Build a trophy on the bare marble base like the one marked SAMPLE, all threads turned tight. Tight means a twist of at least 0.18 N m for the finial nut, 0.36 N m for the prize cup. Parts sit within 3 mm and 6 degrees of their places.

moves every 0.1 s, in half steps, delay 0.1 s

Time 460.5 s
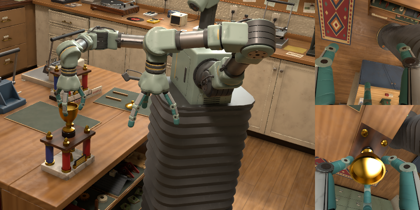C525 R424692625500600500578500437074t500455646i539523646m461522647e444636693 L507647533500600500472500596142t500582647i571459647m429459647e576575520

R502494504500668500500
R502494504500668500500t500504500i495496499m505497499
R502494504500668500500t500501500i499500500m500499500
R503496502500624500500t500499500i501501500m499500500
R503496502500530500500t500497500i502501500m497501500
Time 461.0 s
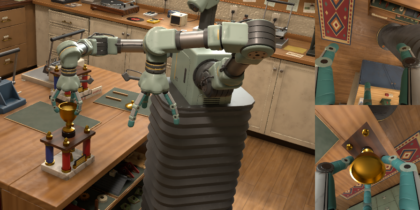C525 R424692625500600500478500402076t500454646i540523646m461523647e445643692 L507647533500600500472500596142t500582647i571459647m429459647e576575520

R503496502500438500500t500496500i502502500m497502500
R502498501500374500500t500494500i504503500m494503500
R500498503500346500500i504502500
R500498503500336500500m497502500e499470502
R502498504500334500500
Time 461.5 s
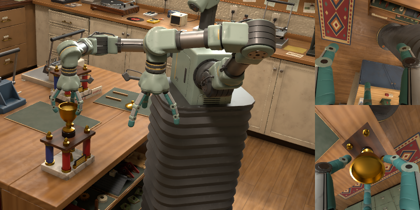C525 R424691625500600500502500400087t500448646i544526647m455526647e444641693 L507647533500600500472500596142t500582647i571459647m429459647e576575520

R502496504500332500500
R502496504500332500500
R502496504500332500500
R502498504500332500500
R502498504500332500500
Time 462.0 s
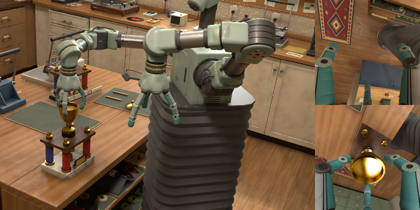C525 R424691625500600500591500458089t500447646i545526646m454526647e444634693 L507647533500600500472500596142t500582647i571459647m429459647e576575520

R500498503500332500500
R502498501500332500500
R502496501500332500500
R503496502500332500500
R502496504498332499500
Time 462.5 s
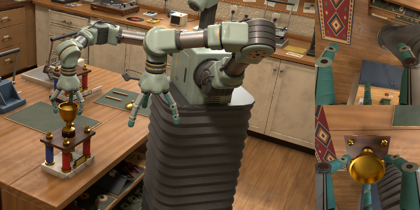C525 R424691625500600500578500563089t500447646i545526646m454526647e445627693 L507647533500600500472500596142t500582647i571459647m429459647e576575520

R502498504498332499500e502484497
R502498504498332499500
R502498504499332502500
R500496503499332502500
R500496503499332502500
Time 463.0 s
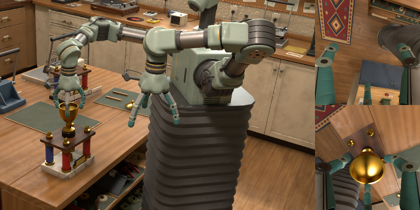C525 R424691625500600500478500598089t500447646i545526646m454526647e445623692 L507647533500600500472500596142t500582647i571459647m429459647e576575520

R503498502500332500500
R502498501500332500500
R503498502500332500500t500508500i493496500m506496500
R500498503500332500500t500512500i489494500m510494500
R502496504500354500500t500511500m510494500
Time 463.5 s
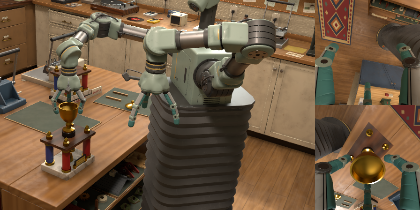C525 R424691625500600500403500523086t500449646i544526647m455526647e446619692 L507647533500600500472500596142t500582647i571459647m429459647e576575520

R502498504500400500500t500502500i497498500m503499500
Rt500504499i494494499m506497499
Rt500508499i489492498m510494498
hold
R502498504500498500500i490492498m509495498
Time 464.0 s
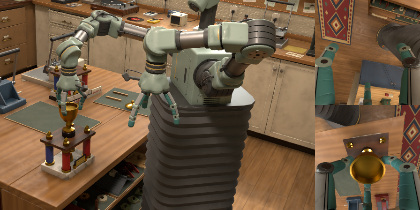C525 R424691625500600500409500460075t500455647i539524647m461523647e446617691 L507647533500600500472500596142t500582647i571459647m429459647e576575520

hold
hold
R502498504500548500500
R502498504500598500500
R503498502500642500500e496522499
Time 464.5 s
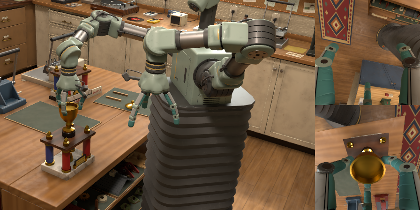C525 R424691625500600500407500462074t500455647i540523647m462523647e446617691 L507647533500600500472500596142t500582647i571459647m429459647e576575520

R503498502500660500500
R503498502500666500500
R503498502500668500500
R502498501500668500500
R502498501500668500500
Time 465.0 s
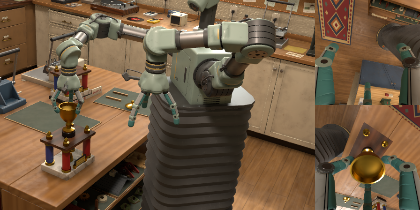C525 R424691625500600500412500548074t500455647i540522647m462523646e445620692 L507647533500600500472500596142t500582647i571459647m429459647e576575520

R500498503500668500500
R500498503500668500500m507494499
R500498503500670500500
R500498503500670500500e497530498
R500500503500670500500
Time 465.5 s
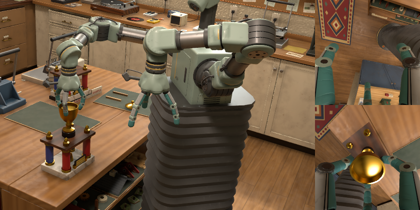C525 R424691625500600500515500599074t500455647i540523647m461523647e445624693 L507647533500600500472500596142t500582647i571459647m429459647e576575520

R500500503500668500500
R500498503500668500500
R500500503501668498500
R502500504501670498500
R502500504500670500500e498540496
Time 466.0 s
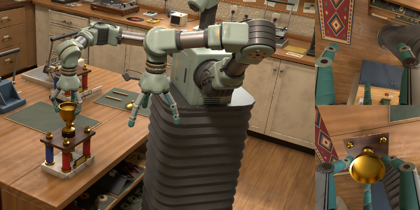C525 R424691625500600500595500530074t500455647i539523646m461523647e444629693 L507647533500600500472500596142t500582647i571459647m429459647e576575520

R502500504500668500500
R502500504500668500500
R502500504500668500500
R502500504500668500500
R502500504500668500500
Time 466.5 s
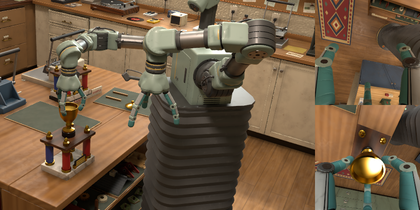C525 R424691625500600500569500427074t500455647i539523646m461523647e444636693 L507647533500600500472500596142t500582647i571459647m429459647e576575520

R502500504500668500500t500506499i493494499m506495499
R502500504500670500500t500502500i497498500m502498500
R502500504500654500500t500499500i501500500m499500500
R502500504500570500500t500498500i502501500m498501500
R502498504500474500500t500497500i502502500m497502500
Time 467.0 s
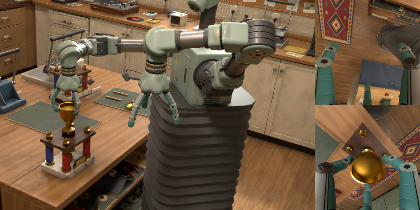C525 R424692625500600500466500406076t500454647i541523647m461523647e445643692 L507647533500600500472500596142t500582647i571459647m429459647e576575520

R503496502497392500500t500496500i503502500m496502500e497478500
R502496501497354500500t500494500i505503500m495503500
R502496501500338500500i503502500m496502500
R500496503500334500500i502501500
R500496503500332500500
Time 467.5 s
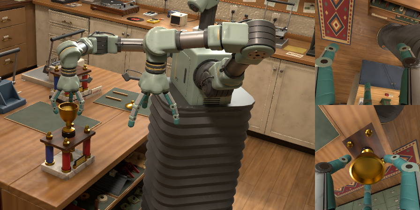C525 R424692625500600500515500401088t500448647i545526647m455526647e444640693 L507647533500600500472500596142t500582647i571459647m429459647e576575520

R502498504500332500500
R502498504500332500500
R503496502500332500500e501472498
R503496502498332499500
R503498502498332499500
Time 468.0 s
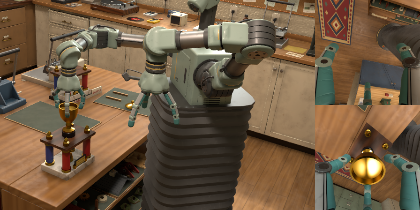C525 R424692625500600501595500470090t500447647i546526647m454527647e444632693 L507647533500600500472500596142t500582647i571459647m429459647e576575520

R500498503498332499500
R500498503499332502500
R502498504499332502500
R502496504499332502500
R502498504500332500500
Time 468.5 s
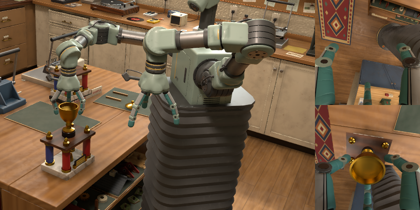C525 R424692625500600500569500573090t500447647i546526647m454527647e445627693 L507647533500600500472500596142t500582647i571459647m429459647e576575520

R500496503500332500500
R502498501500332500500
R500498503500332500500
R503498502500332500500
R502498504500332500500
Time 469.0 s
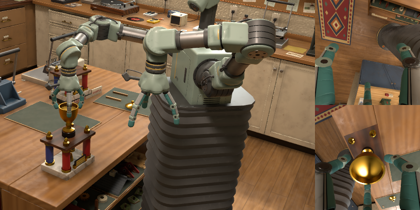C525 R424692625500600500465500594090t500447647i546526647m454527647e445622692 L507647533500600500472500596142t500582647i571459647m429459647e576575520

R503496502500332500500
R502496504500332500500t500504500i496498500m503498500
R503496502500332500500t500512500i490494500m510494500e502492494
R500498503500340500500t500512500i490494500m510494500
R502498504500380500500t500502500i497498500m503498500
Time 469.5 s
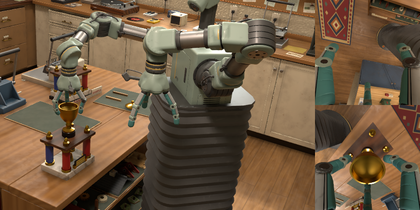C525 R424692625500600500401500510081t500452647i542524647m458525647e446618691 L507647533500600500472500596142t500582647i571459647m429459647e576575520

Rt500503499i494496499m505498499
Rt500507498i490493498m509495498
Ri489492498m510495498
hold
hold
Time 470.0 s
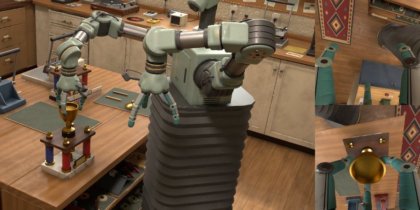C525 R424692625500600500409500459074t500455646i539523646m461522646e446617691 L507647533500600500472500596142t500582647i571459647m429459647e576575520

R503498502500544500500
R503498502500592500500i490492498
R503498502500630500500
R503498502498648499500
R503500502498652499500
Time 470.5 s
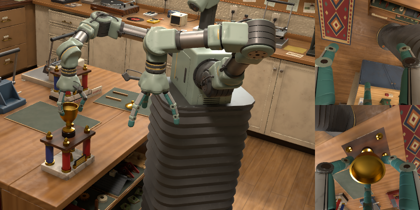C525 R424692625500600500400500493074t500455646i540522646m462523646e446618691 L507647533500600500472500596142t500582647i571459647m429459647e576575520

R503500502500656500500
R503500502500656500500
R503500502500656500500
R502500501500656500500
R502500501500656500500
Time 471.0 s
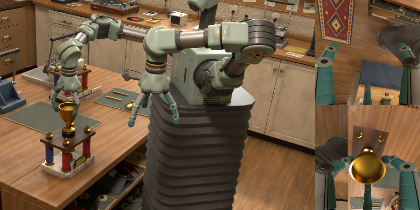C525 R424692625500600500442500581074t500455646i540522646m462523646e445621692 L507647533500600500472500596142t500582647i571459647m429459647e576575520

R500500503500656500500e496532499
R500500503500656500500
R500500503500656500500
R500500503500656500500
R500500503500656500500
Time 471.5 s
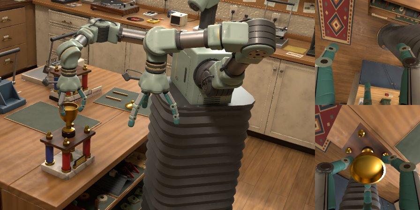C525 R424692625500600500539500592074t500455646i540522646m462523646e445626692 L507647533500600500472500596142t500582647i571459647m429459647e576575520

R500500503500658500500
R500500503500658500500
R500500503500656500500i489494498m507494499
R500502503500656500500
R502500504500648500500
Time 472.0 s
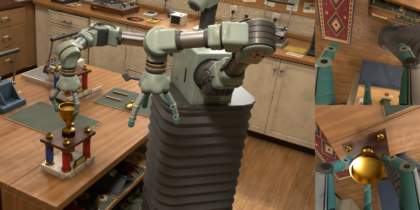C525 R424692625500600500599499513074t500454646i540522646m462522646e444631693 L507647533500600500472500596142t500582647i571459647m429459647e576575520

R502502504500610500500
R502500504500566500500
hold
hold
hold
